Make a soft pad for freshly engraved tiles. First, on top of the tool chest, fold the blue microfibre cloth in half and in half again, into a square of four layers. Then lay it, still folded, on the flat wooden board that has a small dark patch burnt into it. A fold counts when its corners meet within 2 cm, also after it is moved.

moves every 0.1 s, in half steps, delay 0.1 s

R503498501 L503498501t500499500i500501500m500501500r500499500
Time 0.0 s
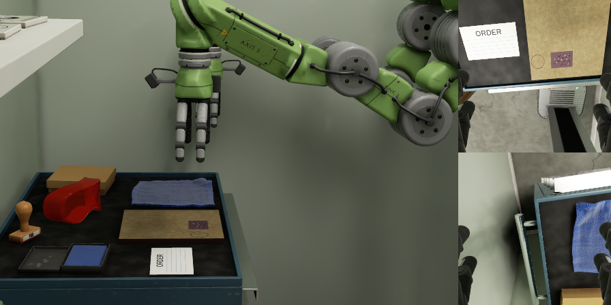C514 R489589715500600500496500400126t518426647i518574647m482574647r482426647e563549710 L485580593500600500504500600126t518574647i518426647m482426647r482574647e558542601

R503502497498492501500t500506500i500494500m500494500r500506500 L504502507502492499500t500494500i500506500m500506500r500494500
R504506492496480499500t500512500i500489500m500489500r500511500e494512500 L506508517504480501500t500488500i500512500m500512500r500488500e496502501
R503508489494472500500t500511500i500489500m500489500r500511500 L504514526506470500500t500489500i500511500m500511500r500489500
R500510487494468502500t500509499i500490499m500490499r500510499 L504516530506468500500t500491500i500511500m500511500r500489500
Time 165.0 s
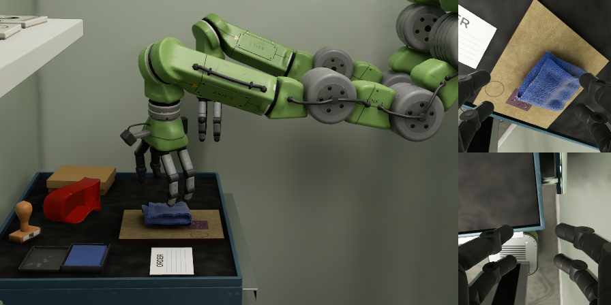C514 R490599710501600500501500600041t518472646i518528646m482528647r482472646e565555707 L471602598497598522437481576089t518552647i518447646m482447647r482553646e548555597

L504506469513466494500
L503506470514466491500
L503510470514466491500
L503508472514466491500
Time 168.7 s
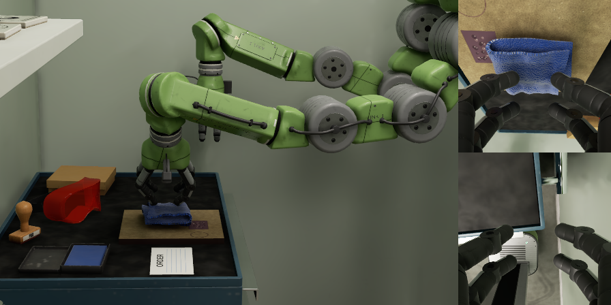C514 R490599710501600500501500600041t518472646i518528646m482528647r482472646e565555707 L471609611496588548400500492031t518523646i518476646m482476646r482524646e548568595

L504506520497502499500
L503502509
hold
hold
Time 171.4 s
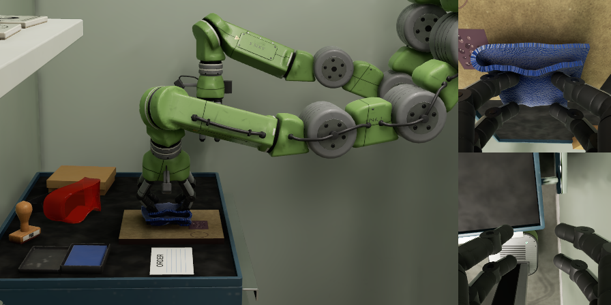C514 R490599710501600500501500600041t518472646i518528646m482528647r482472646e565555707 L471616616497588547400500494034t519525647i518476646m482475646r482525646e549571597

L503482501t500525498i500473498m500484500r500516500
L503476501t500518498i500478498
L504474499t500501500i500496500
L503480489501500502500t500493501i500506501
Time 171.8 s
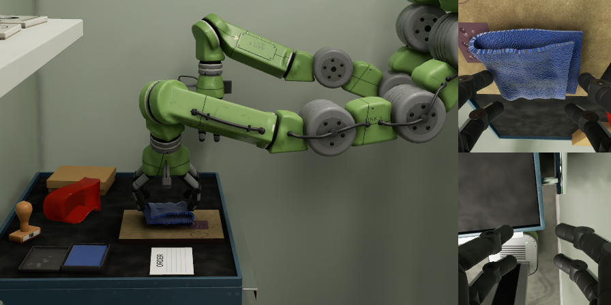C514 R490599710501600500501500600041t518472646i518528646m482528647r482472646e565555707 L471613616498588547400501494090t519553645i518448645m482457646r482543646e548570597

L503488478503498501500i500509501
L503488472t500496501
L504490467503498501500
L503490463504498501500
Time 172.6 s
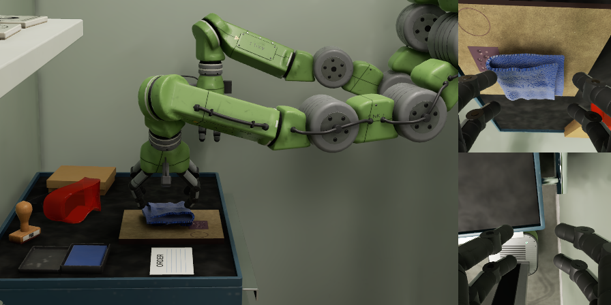C514 R490599710501600500501500600041t518472646i518528646m482528647r482472646e565555707 L471608603495586550400500491076t519546647i518454646m482455646r482545646e548567590

L504508454502498499500
L505512456503498501500
L506518460503498501500
L505522465503498501500
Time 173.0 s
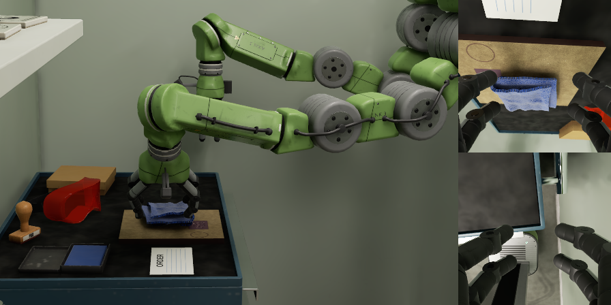C514 R490599710501600500501500600041t518472646i518528646m482528647r482472646e565555707 L471610593494585552401500489076t519546647i518454646m482455646r482545646e548565585

L506524466503498501500
L506524473503498501500
L505522477
L503520482502498499500
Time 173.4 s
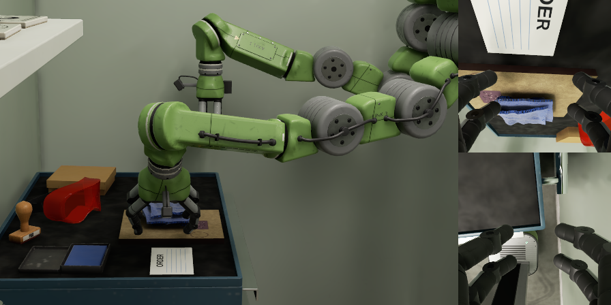C514 R490599710501600500501500600041t518472646i518528646m482528647r482472646e565555707 L472616585493584554401500488075t519546647i518454646m482455646r482545646e548566580

L504518486503496501500
L504510492
hold
Le493504498
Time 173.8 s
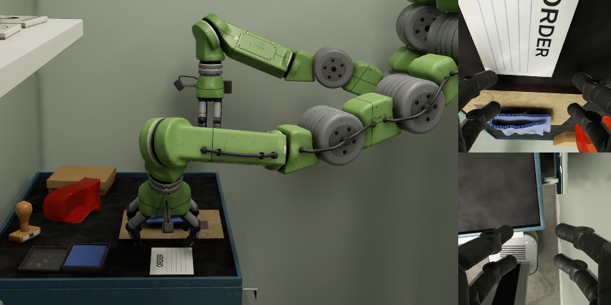C514 R490599710501600500501500600041t518472646i518528646m482528647r482472646e565555707 L471620582492583555401499486075t519546647i518454646m482455646r482545646e548570578

L505498503
hold
L503496503498500501500t500499500i500503500m500503500r500497500
L504496505493502498500t500493500i500509500m500509500r500491500
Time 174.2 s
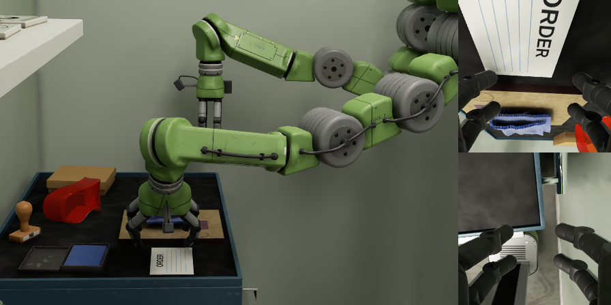C514 R490599710501600500501500600041t518472646i518528646m482528647r482472646e565555707 L472620582492583555401499486075t519546647i518454646m482455646r482545646e548570578

L505496509487502498500t500489500i500513500m500512500r500488500
L504496511483502499500t500488500i500512500m500512500r500488500
L504496513483502499500t500488500i500512500m500512500r500488500e499512522
L505496515482502497500t500488500i500511500m500511500r500489500e499510522
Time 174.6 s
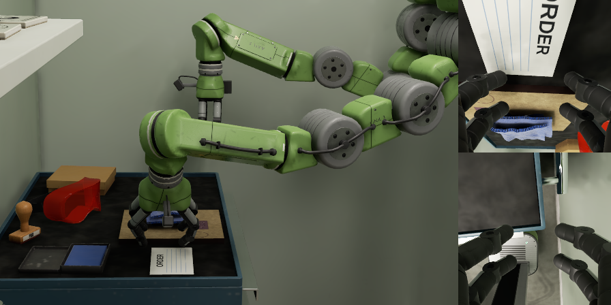C514 R490599710501600500501500600041t518472646i518528646m482528647r482472646e565555707 L472620583493588548401499487054t519535647i518466646m482466646r482534646e548572581

L504496513482500497500t500494498i500509498m500509498r500491498e499506522
L504496513482502497500t500499500i500501500m500501500r500499500e499502522
L504496513482502497500t500499500i500501500m500501500r500499500e497502522
L503498516482502497500t500489497i500514496m500514496r500486496
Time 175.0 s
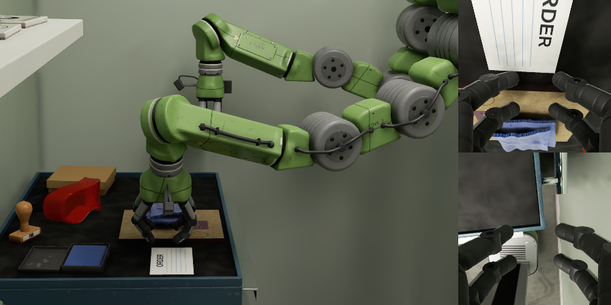C514 R490599710501600500501500600041t518472646i518528646m482528647r482472646e565555707 L472619585495593536401499488033t519525646i518476645m482477646r482524645e548574586

L503500516482502497500t500499501i500500501m500501501r500499501
L501498516483502499500t500497500i500504500m500505500r500496500
L503500514483502499500t500504501i500494502m500494502r500506502
L503500514482502497500t500502501i500497501
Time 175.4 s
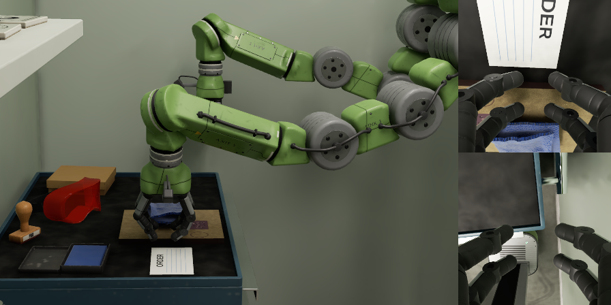C514 R490599710501600500501500600041t518472646i518528646m482528647r482472646e565555707 L472620588496597523401499490026t519521646i518480645m482481646r482519646e548575591

L501498515484502497500t500502501
L501500515484502497500
L502500512482502497500
L501500510482500497500
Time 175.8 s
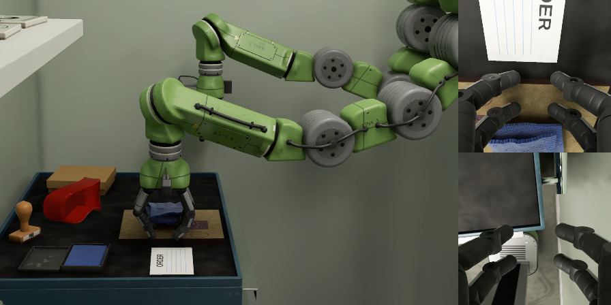C514 R490599710501600500501500600041t518472646i518528646m482528647r482472646e565555707 L472620590499599511400500492030t519523647i518477646m482478646r482522646e547575596

L501498510485500499500
L501496510489502499500
L503498509
L503498509
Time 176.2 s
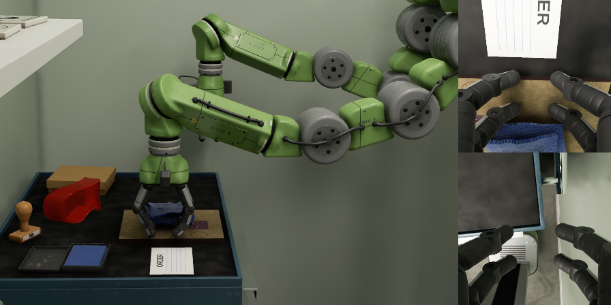C514 R490599710501600500501500600041t518472646i518528646m482528647r482472646e565555707 L471620592500600500400500492030t519523647i518477646m482477646r482523646e547574600

L503498509
L502498512
L503498514
L503498514
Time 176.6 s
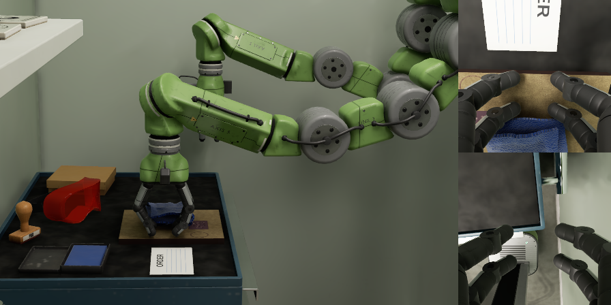C514 R490599710501600500501500600041t518472646i518528646m482528647r482472646e565555707 L471620594500600500400500493030t519523647i518477646m482477646r482523646e547574601

L502498512
L502498512
L503498509
L503498509
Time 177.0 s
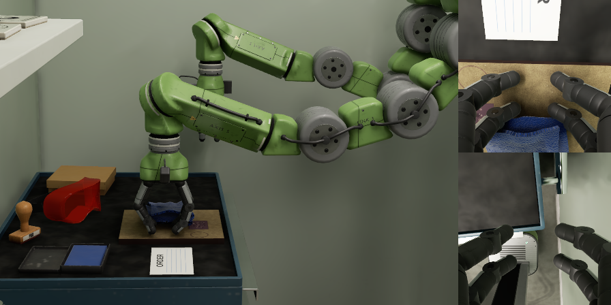C514 R490599710501600500501500600041t518472646i518528646m482528647r482472646e565555707 L471620597500600500400500493030t519523647i518477646m482477646r482523646e547574602

L503498508
L502496506
hold
hold
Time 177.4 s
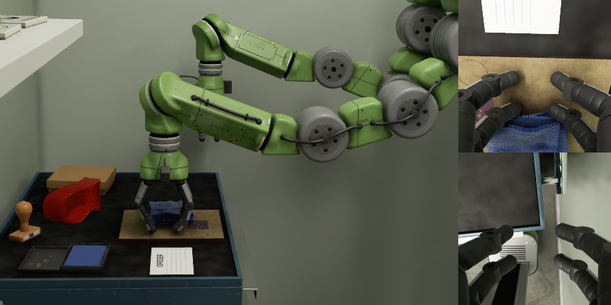C514 R490599710501600500501500600041t518472646i518528646m482528647r482472646e565555707 L471620599500600500400500493030t519523647i518477646m482477646r482523646e547574603

hold
L505498490t500505500i500494500m500494500r500506500
L506498479t500511500i500488500m500488500r500511500
L506498475t500515500i500484500m500484500r500516500
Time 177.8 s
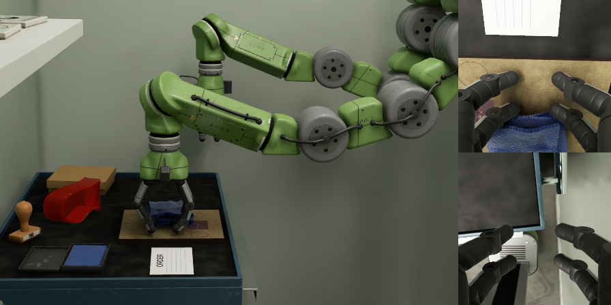C514 R490599710501600500501500600041t518472646i518528646m482528647r482472646e565555707 L471620597500600500400500493036t519526647i518474646m482474646r482526646e547574603

L505498477t500517500i500483500m500483500r500518500
L505496484503500501500i500487500m500487500
L505494490504500501500i500493500
L507494489511498503500m500497500
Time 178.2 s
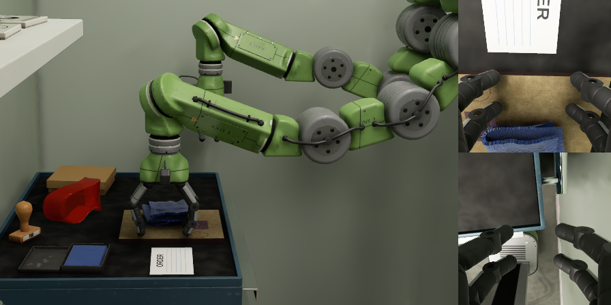C514 R490599710501600500501500600041t518472646i518528646m482528647r482472646e565555707 L471620593500600501400500493072t519544647i518456647m482456647r482544646e547574600

L506494487518498503500
L506496485520498504500
L505496484522498503500
L505496484522498501500
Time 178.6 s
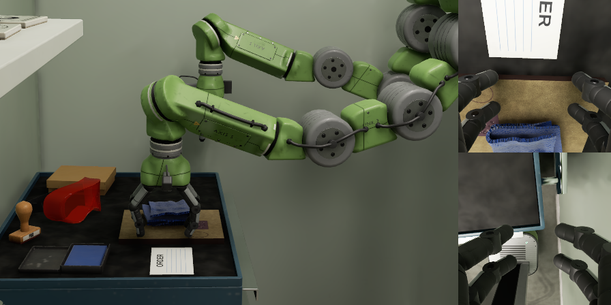C514 R490599710501600500501500600041t518472646i518528646m482528647r482472646e565555707 L472619591497599514400499491074t519545647i518455647m482455647r482545646e548575596

L505496484522498501500
L505498484522498503500
L503498484522498503500
L503498484520498504500
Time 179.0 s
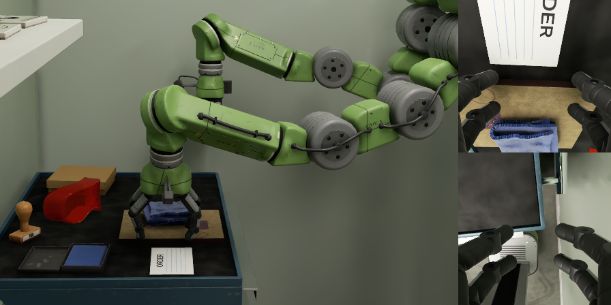C514 R490599710501600500501500600041t518472646i518528646m482528647r482472646e565555707 L472619587496595530401499489074t519545647i518455647m482455647r482545646e548574589

L502500487520498504500
L502502487522498501500
L502500487522498501500
L503502489520498504500
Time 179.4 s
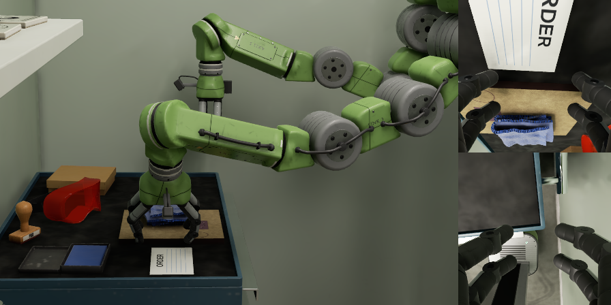C514 R490599710501600500501500600041t518472646i518528646m482528647r482472646e565555707 L472619584494589545401500488074t519545647i518455647m482455647r482545646e548573583

L503502491520498504500
L503500495513498502500
hold
hold
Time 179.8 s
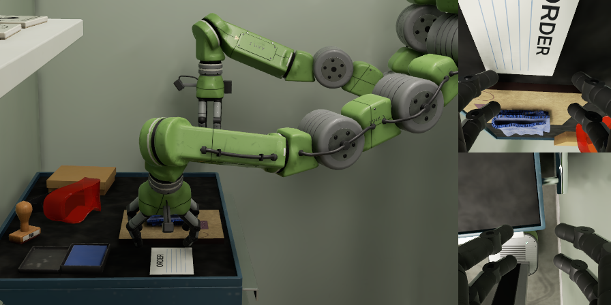C514 R490599709501600500501500600041t518472646i518528646m482528647r482472646e565555707 L472620583492583555401500487074t519545647i518455647m482455647r482545646e548571579

hold
hold
L503496503
L504496505
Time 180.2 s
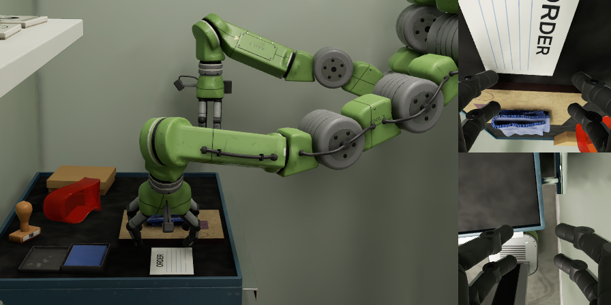C514 R490599710501600500501500600041t518472646i518528646m482528647r482472646e565555707 L472620583492583555401500486074t519545647i518455647m482455647r482545646e548571579

L504498505
hold
hold
hold
L504482501492500501500
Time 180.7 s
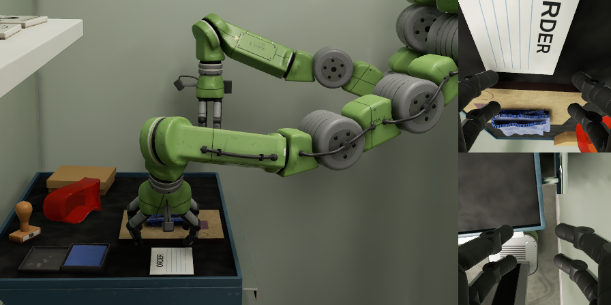C514 R490599710501600500501500600041t518472646i518528646m482528647r482472646e565555707 L472620583492583555401500487074t519545647i518455647m482455647r482545646e548572579

L504464501485502499500
L506454500485504499500
L506448498485504499500
L508446497483502499500
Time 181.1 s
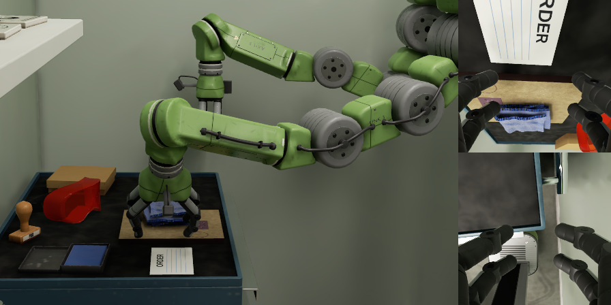C514 R490599710501600500501500600041t518472646i518528646m482528647r482472646e565555707 L472614582493587548401499488074t519545647i518455647m482455647r482545646e548571581

L509442495483502499500
L512442492484504497500
L514444491484504497500
L516446491483504499500
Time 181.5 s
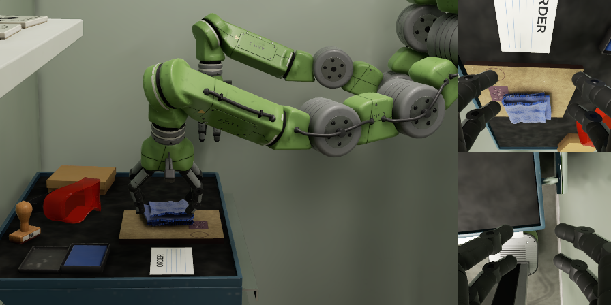C514 R490599710501600500501500600041t518472646i518528646m482528647r482472646e565555707 L473602581494593537401498490074t519545647i518455647m482455647r482545646e547565583

L516450491482504497500
L514456491484504497500
L513464494485502499500
L508480497491502499500
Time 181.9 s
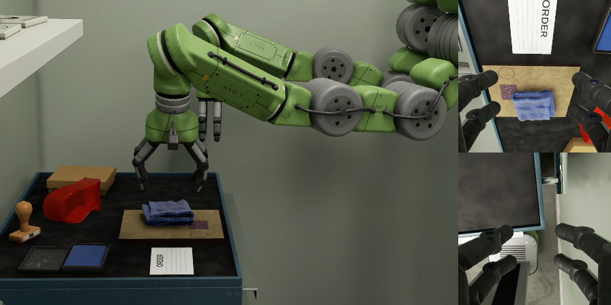C514 R490599710501600500501500600041t518472646i518528646m482528647r482472646e565555707 L476592578496597525400498493074t519545647i518455647m482455647r482545646e548557585

L504492501
hold
hold
hold
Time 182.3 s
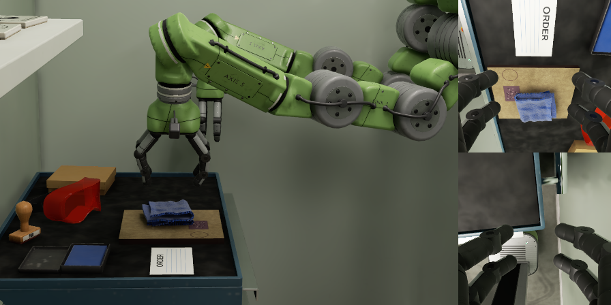C514 R490599710501600500501500600041t518472646i518528646m482528647r482472646e565555707 L476590577497598521400498494074t519545647i518455647m482455647r482545646e548554586

hold
hold
hold
hold
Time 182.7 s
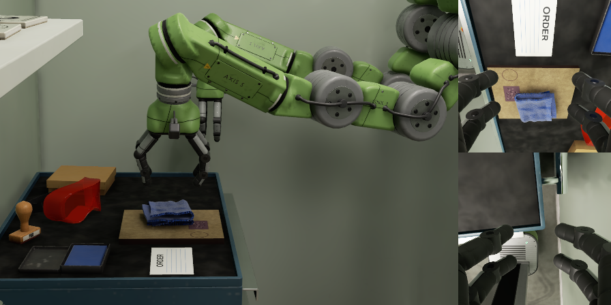C514 R490599710501600500501500600041t518472646i518528646m482528647r482472646e565555707 L476590577497598521400498494074t519545647i518455647m482455647r482545646e548554586

hold
hold
hold
hold
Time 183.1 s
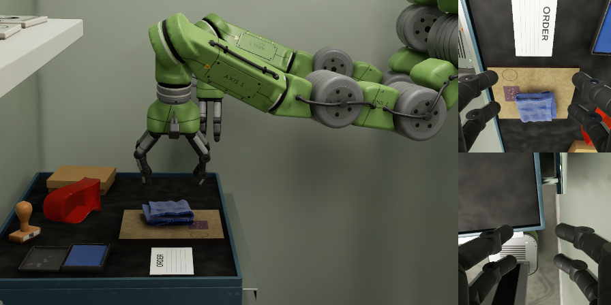C514 R490599710501600500501500600041t518472646i518528646m482528647r482472646e565555707 L476590577497598521400498494074t519545647i518455647m482455647r482545646e548554586

done
